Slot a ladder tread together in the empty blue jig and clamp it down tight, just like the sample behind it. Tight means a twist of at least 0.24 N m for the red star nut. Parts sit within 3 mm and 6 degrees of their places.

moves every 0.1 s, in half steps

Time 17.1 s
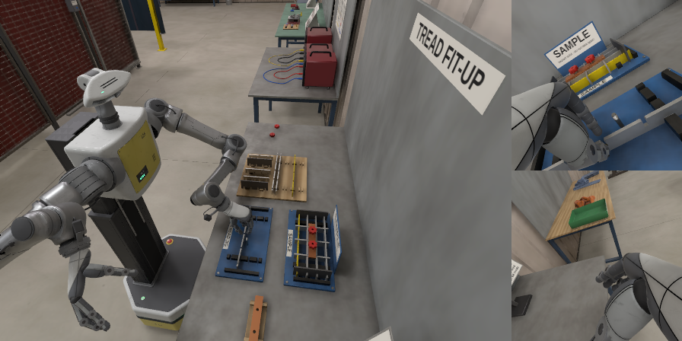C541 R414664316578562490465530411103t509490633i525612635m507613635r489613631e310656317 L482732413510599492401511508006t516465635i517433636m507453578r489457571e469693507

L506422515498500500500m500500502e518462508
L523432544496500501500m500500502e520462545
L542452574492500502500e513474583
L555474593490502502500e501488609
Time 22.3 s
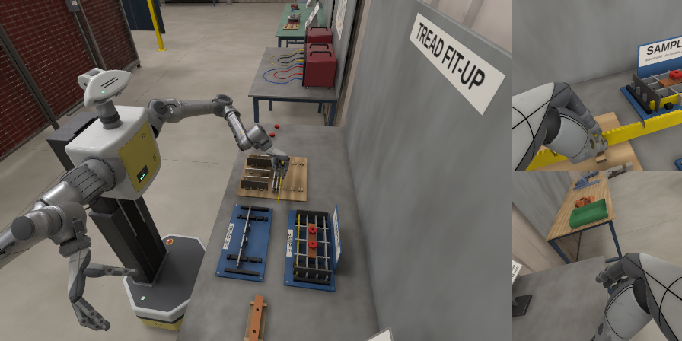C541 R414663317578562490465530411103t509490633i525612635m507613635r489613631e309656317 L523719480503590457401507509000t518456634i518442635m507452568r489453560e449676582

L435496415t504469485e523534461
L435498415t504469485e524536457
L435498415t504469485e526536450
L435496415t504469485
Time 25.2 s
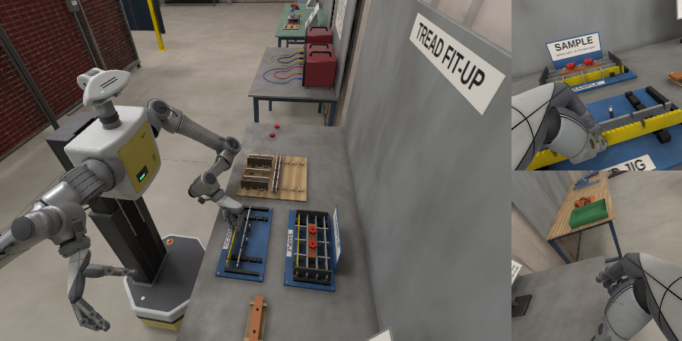C541 R414664316578562490465530411103t509490633i525612635m507613635r489613631e309656317 L473732415504590457401509509000t518456634i518442635m507452568r489453560e459708524

L499508502t503469485e498504500
L497506503t503469485e498504500
L497506503t503469484e498504500
L499508502t503469484e496504501
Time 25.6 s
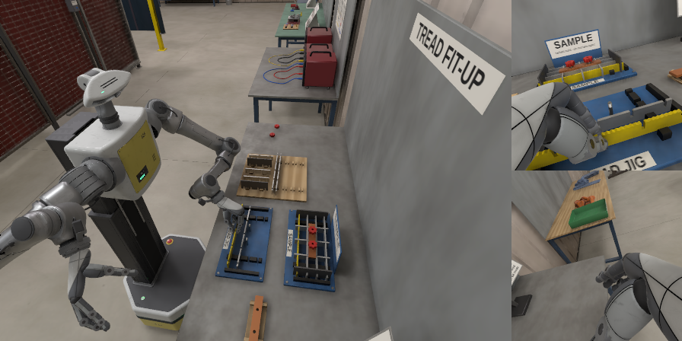C541 R414664316578562490465530411103t509490633i525612635m507613635r489613631e309656317 L473734415504590457401509509000t518456634i518442635m507452568r489453560e458709525

L499508502t503469485e496504501
L499506502t503469485e498502500
L499506502t503469485e498502500
Lt503469485e498502500
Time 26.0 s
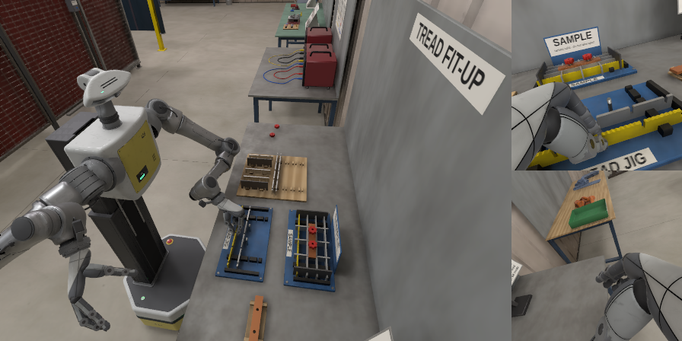C541 R414664316578562490465530411103t509490633i525612635m507613635r489613631e309656317 L473736415504590457401509509000t518456634i518442635m507452568r489453560e457710525

Lt503469485
Lt503469485
Lt503469485
L499500502t503476490i505524488
Lt501492497i502509497
Lt500501500i500499500
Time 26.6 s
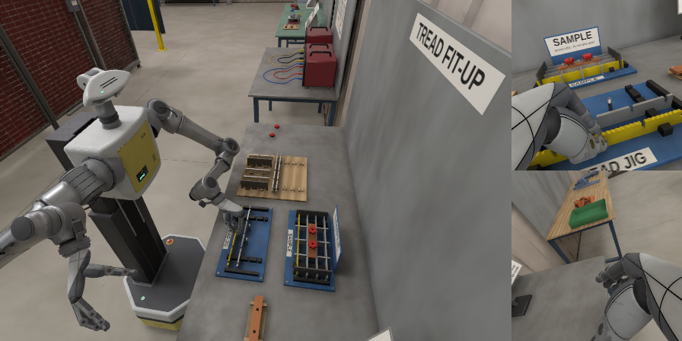C541 R414663316578562490465530411103t509490633i525612635m507613635r489613631e309656317 L473736415504590457401509509000t517457634i518441636m507452568r489453560e457710525

hold
hold
Lt500500499i500500499
Lt500502500i500498500
Lt499507500i499493500m500501503r500501503
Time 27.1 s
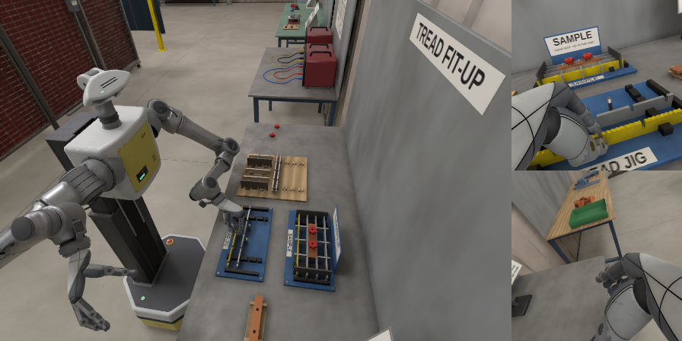C541 R414664316578562490465530411103t509490633i525612635m507613635r489613631e309656317 L473737415504590457401509509000t517459634i518439635m507452568r489453560e457710525

Lt499508500i499493500m500500505r500503506
Lt499505500i499496500m500503506r500503507
L499496502t500501500m500501507r500502507
L499486502
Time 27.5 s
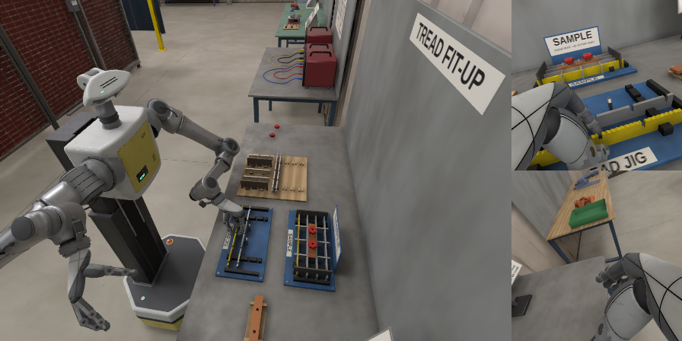C541 R414664316578562490465530411103t509490633i525612635m507613635r489613631e309656317 L473737415504590457401509509006t516466634i517433635m507454575r489457568e457710525

L499470502m500499504r500500503
L499444504e520476491
L502424510m499500502e529464493
L516428537502500501500e526458522
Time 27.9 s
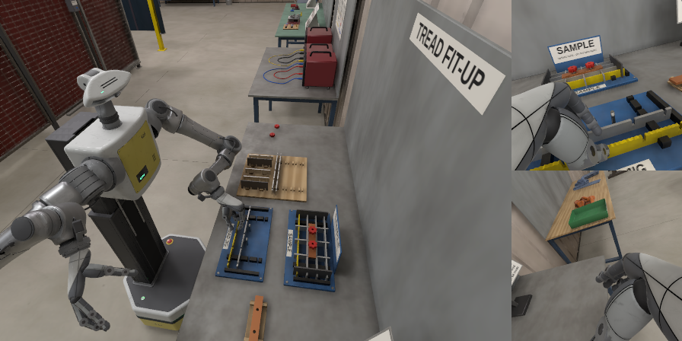C541 R414664316578562490465530411103t509490633i525612635m507613635r489613631e310656317 L473726416504590457401509509006t516465634i517433635m507453579r489457571e461705524

L530444569504500501500t500499500i500502500e518458555
L539468589506500500500t500497499i500503499m500499500e509460582
L541488597508502500500t500492498i501509498m500499498r500500498e497464594
L542496601508502500500t499500500i500501500m500500501r500500501e488466598
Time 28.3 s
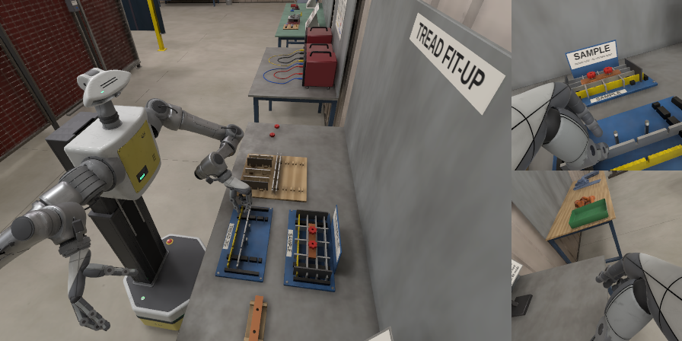C541 R414663317578562490465530411103t509490633i525612635m507613635r489613631e309656317 L481719433504592461401508510000t517462633i517438634m507453579r489457571e463697541

L544498600509500502500t500497499i501504499m500500499r500500499e483464595
L544498598509500502500t499504501i499495501m500500501r500500501e478460592
L544498598508500500500i499496501m500500501e474456591
L544498598506500500500e470454586
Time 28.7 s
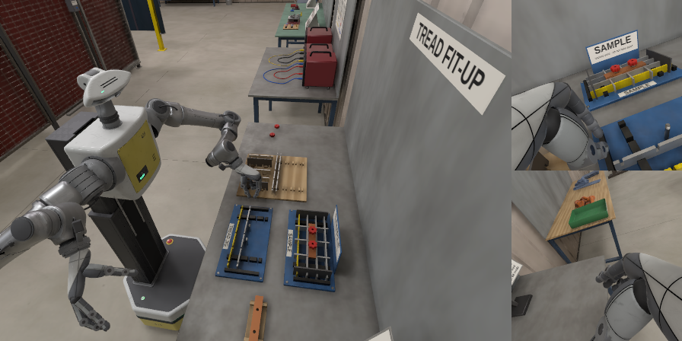C541 R414664316578562490465530411103t509490633i525612635m507613635r489613631e309656317 L492718454503594467401507511002t516463634i517436635m507453580r489457571e459689561

L544498598506502500500e465452583
L544498600508502500500e464448577
L542498601508500500500
L544498600508500500500
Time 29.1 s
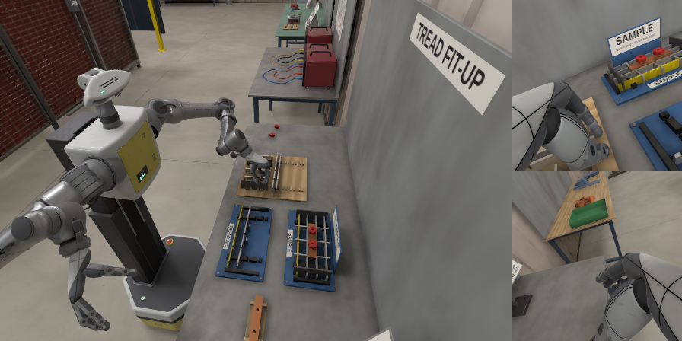C541 R414663317578562490465530411103t509490633i525612635m507613635r489613631e309656317 L502718475502596472401506512004t516464634i517435635m507453580r489457571e451678578

L544498600508500500500
L544496598506500500500
L542498599506500500500e465450542
L541504597508500500500e470454535
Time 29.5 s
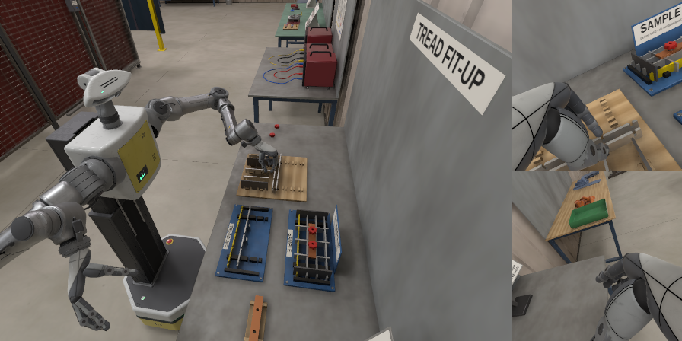C541 R414663317578562490465530411103t509490633i525612635m507613635r489613631e309656317 L512719496501597477401505513004t516464634i517435635m507453580r489457571e443667590

L540510591508500500500e474464527
L530526571506500500500
L520540546
L508542525502500500500
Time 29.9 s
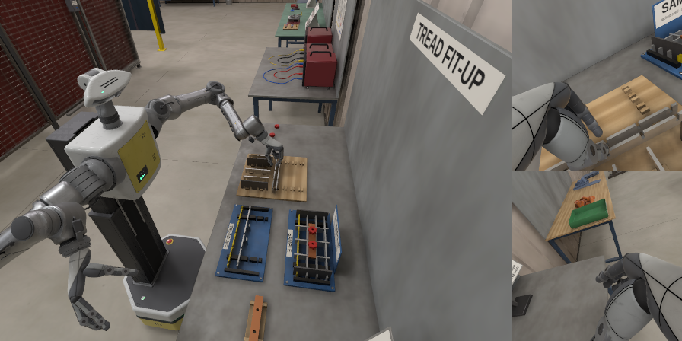C541 R414663317578562490465530411103t509490633i525612635m507613635r489613631e309656317 L519724511501598482401503514004t516464634i517435635m507453580r489457571e438664594

L502532508
L498516500
hold
hold
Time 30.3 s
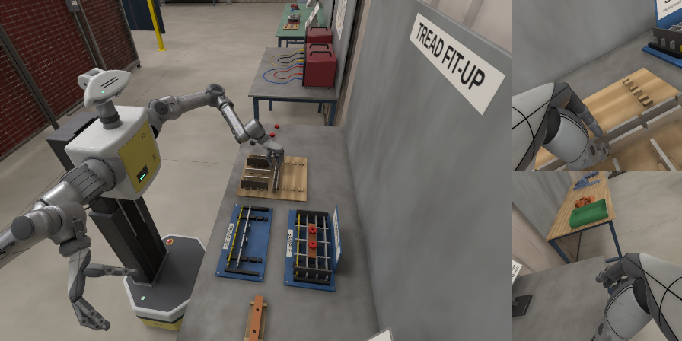C541 R414663317578562490465530411103t509490633i525612635m507613635r489613631e309656317 L520729512501598482401504514004t516464634i517435635m507453580r489457571e438666594

hold
hold
L498506500
L498514500
L498522500
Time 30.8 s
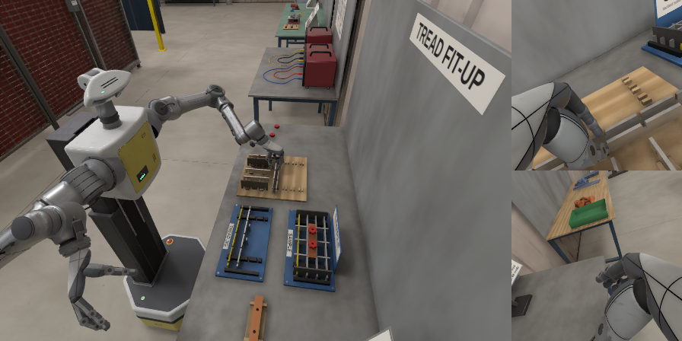C541 R414663317578562490465530411103t509490633i525612635m507613635r489613631e309656317 L520731512501598482401504514004t516464634i517435635m507453580r489457571e438668593

L498526500t500499500i500501500
L498524500t501496500i501504500
L498518500
L498512500t500497501i500503501
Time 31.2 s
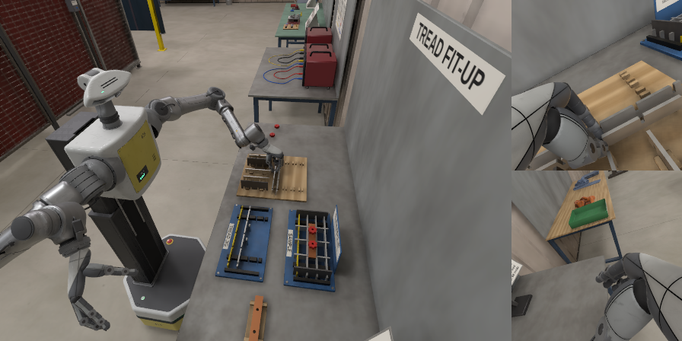C541 R414663317578562490465530411103t509490633i525612635m507613635r489613631e309656317 L519735512501598482401504514000t517461634i518441635m507453580r489457571e438671593

L498506500t500497501i499498501
Lt500496500
Lt500497500i500499500
Lt501487495i502513495m500500498r500500499
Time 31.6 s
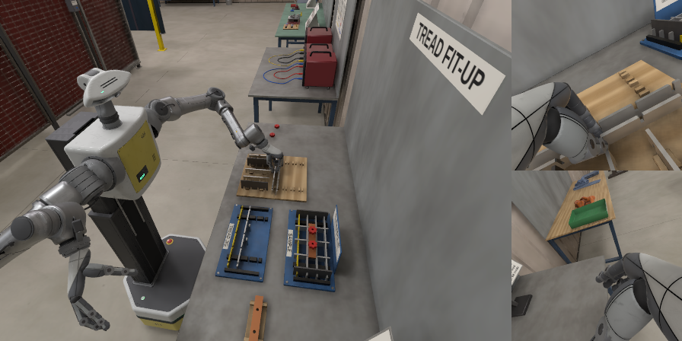C541 R414663317578562490465530411103t509490633i525612635m507613635r489613631e309656317 L519736512502598482401504514000t517459635i518441635m507453580r489457571e438672593

L500502500500500502500t503476489i505525489m500500496r500500497
Lt504468483i507533482
Lt504468484m500500497r500500497
L498496500t503468484i506530483m500500497r500500497
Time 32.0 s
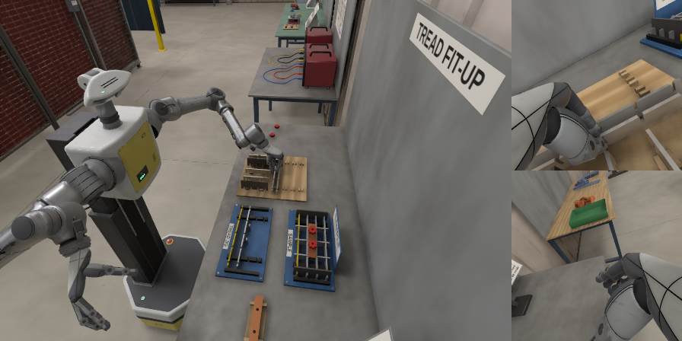C541 R414663317578562490465530411103t509490633i525612635m507613635r489613631e310656317 L520736512501598482401503514000t517457634i518444635m507453576r489457567e438671592

L498486500t503469484m500500497r500500497
L498472500t503469484m500500497r500500497
L498444500t503469485m500500497r500499497
L496424491t503469485m500500497r500499497
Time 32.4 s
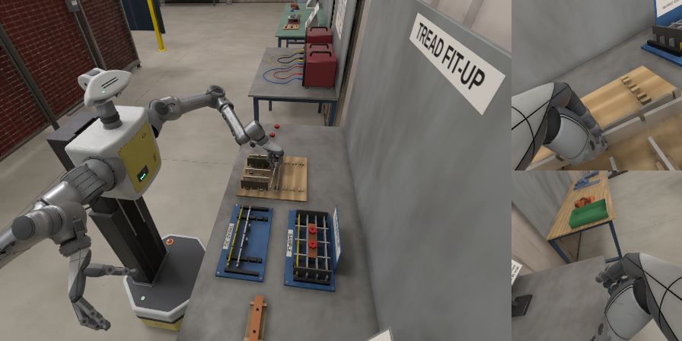C541 R414663317578562490465530411103t509490633i525612635m507613635r489613631e309657317 L520728512501598482401503514000t517457634i518443635m507453572r489456563e438668593

L488428462t503469485i506531483m500500497r500499497e522468490
L479446427t503469485m500500497r500499498e537494474
L474470406t503469485m500499498e547518459
L472488400t503469485m500499498r500498499e551532450
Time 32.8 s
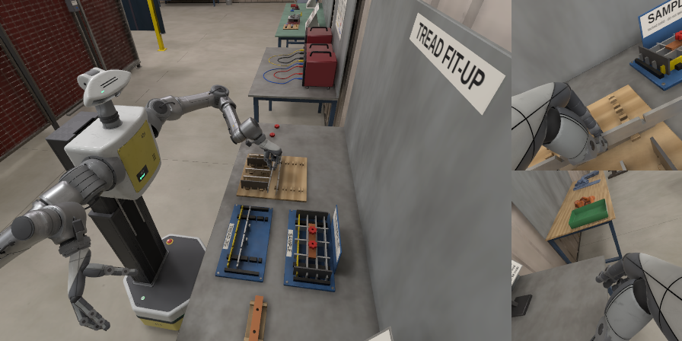C541 R414663317578562490465530411103t509490633i525612635m507613635r489613631e309656317 L515719496501598483401503514000t517457634i518444635m507452568r489455561e445666588

L470496398t503469485e553538441
L470496398t503469485e554538435
L470496400t503469485e552538429
L470496400t503469485e551532425
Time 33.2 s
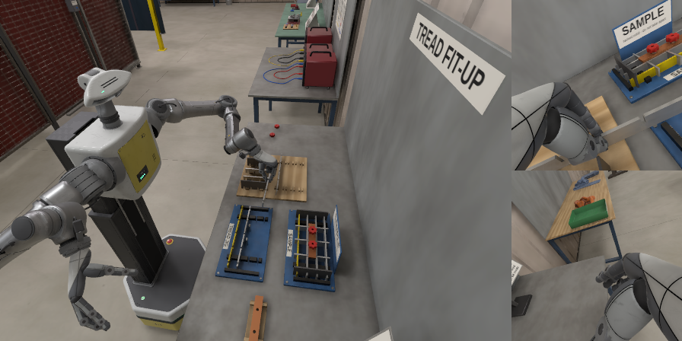C541 R414663317578562490465530411103t509490633i525612635m507613635r489613631e309656317 L509719474501598483401503514000t517457634i518444635m507452568r489453560e456674575

L470494398t503469485e551528417
L470496398t503469485e548526411
L470496400t503469485e543524409
L471496402t503469485e538522406
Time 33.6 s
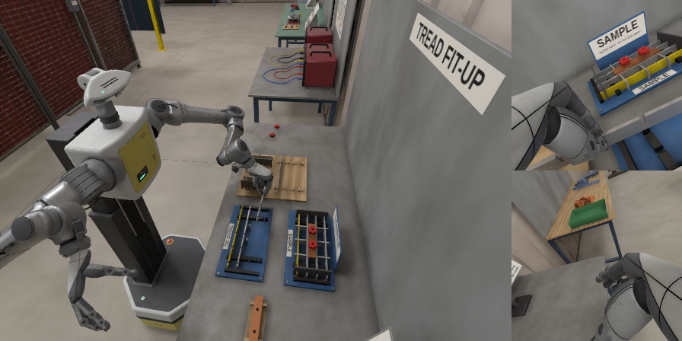C541 R414664316578562490465530411103t509490633i525612635m507613635r489613631e309656317 L502719452500598483401503514000t517457634i518444635m507452568r489453560e465680556

L470496400t503469485e533520403
L470496400t503469485e528514400
L470496400t503469485e524510399
L471498402t503469485e517510399
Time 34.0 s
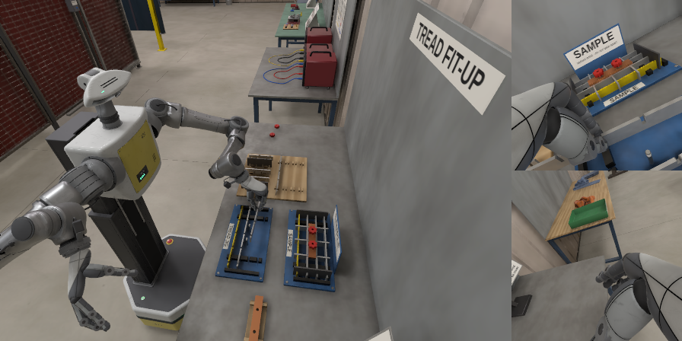C541 R414664316578562490465530411103t509490633i525612635m507613635r489613631e309656317 L496719430500599483401503514000t517457634i518444635m507452568r489453560e471684534

L472500406t503469485e512508402
L474508414t503469485e504510410
L479520435t503469485e497516433
L486532460t503469485e492520459
